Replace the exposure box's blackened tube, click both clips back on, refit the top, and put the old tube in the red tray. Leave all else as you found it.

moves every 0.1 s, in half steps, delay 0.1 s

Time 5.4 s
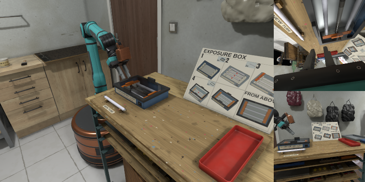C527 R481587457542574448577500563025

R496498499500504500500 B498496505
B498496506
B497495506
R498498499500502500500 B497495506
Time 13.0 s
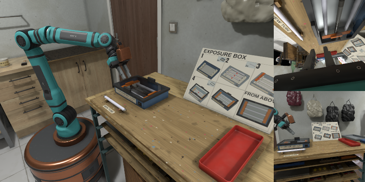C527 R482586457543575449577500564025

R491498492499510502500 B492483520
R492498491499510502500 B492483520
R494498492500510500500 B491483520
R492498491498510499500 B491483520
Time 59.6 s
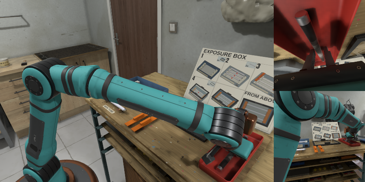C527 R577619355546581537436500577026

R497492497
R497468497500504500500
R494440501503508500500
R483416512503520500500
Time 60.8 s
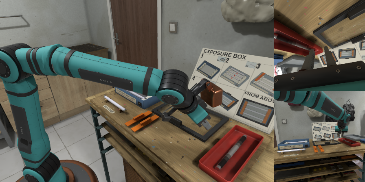C527 R552601375559578519477494597029

R389498584506540499500
R389498584506538499500
R387498583506538501500
R388498583506538500500
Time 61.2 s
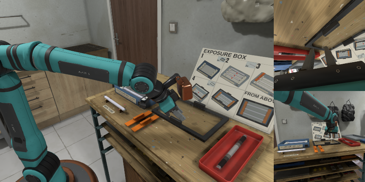C527 R536601387562578509496491600029

R389496585506540500500
R388496583506540500500
R388496584506540499500
R388498583506540499500
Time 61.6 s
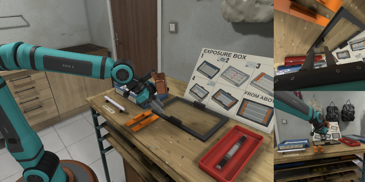C527 R518601401563577497519488597029

R390498584506540501500
R388498583506540500500
R387498583506540500500
R387498583506540500500
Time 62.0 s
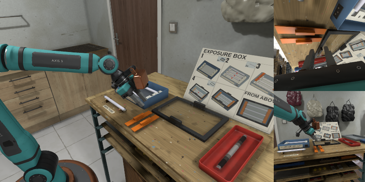C527 R500601415562577485540485590029

R387498583507540501500
R388498582507540501500
R387500583507540500500
R390500581508538501500
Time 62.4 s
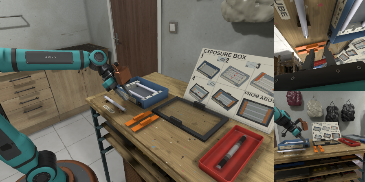C527 R481601429558578474560482578029

R399500576507536502500
R419500562506528503500
R441500545503522503500
R463502526503512503500
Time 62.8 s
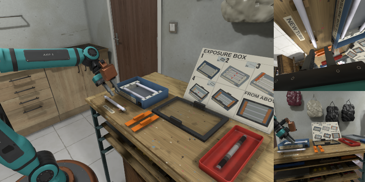C527 R465601442552578466574479564029

hold
R493500502
hold
hold
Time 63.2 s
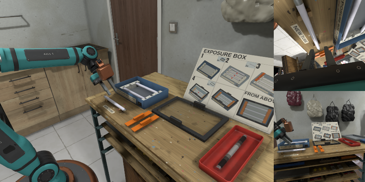C527 R462601444551579465576479562029

hold
R500526497
R500554497500502500500
R500578497
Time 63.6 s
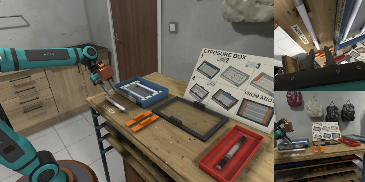C527 R462603444550579465576479562029

R500578497
R497564497
R497544497
R498522499
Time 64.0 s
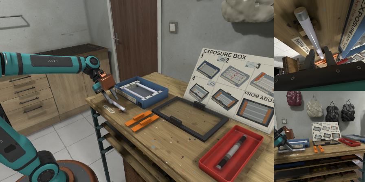C527 R462616443550579464576479561029

hold
hold
hold
R498498499502500501471
hold
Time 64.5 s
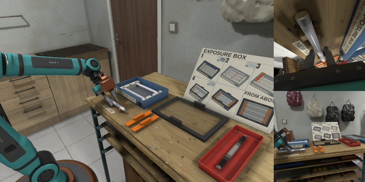C527 R462617443550579464576479561029

hold
hold
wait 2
R498492499
R498486499
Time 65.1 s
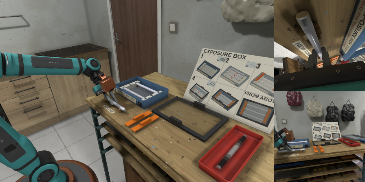C527 R462617444550579465576479561015

R498478499
R500474497
R500472497
R500474497
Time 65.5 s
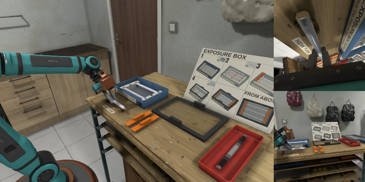C527 R462614444549580465576479561015

R498480499
R498488499
hold
hold
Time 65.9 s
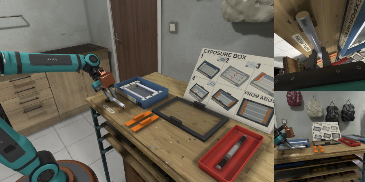C527 R462611443549579465576479561015

hold
R505472504
R516450513
R541438533
R565444553502500501500
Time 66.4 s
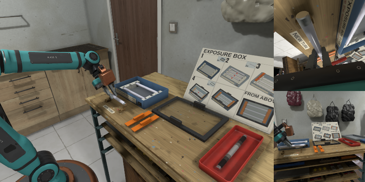C527 R464607445550580465576479561015

R590464573
R603480583
R609490587503500500500
R609494587503500500500
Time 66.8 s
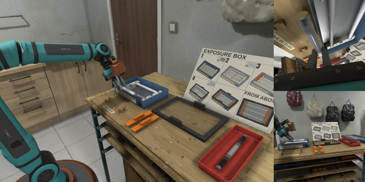C527 R478601457549580465577480561015

R602500581
R589508571
R563518550
R538526530503500500500
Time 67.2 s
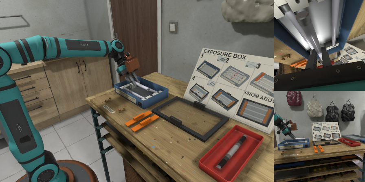C527 R496602471548581466577480561015

R516522512
hold
hold
hold
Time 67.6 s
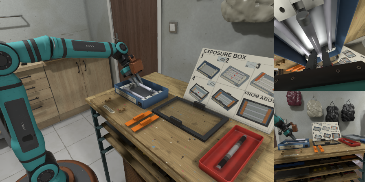C527 R499605473548581467577479560015

hold
R496516499
R494532501500498500500
R494540501
R496536499
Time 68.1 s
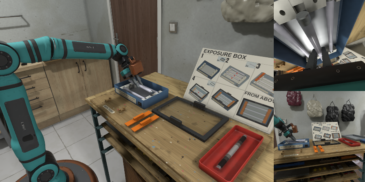C527 R498609473548581467577479561015

R498524499
R498516496
R500510497
R500510497497500497500
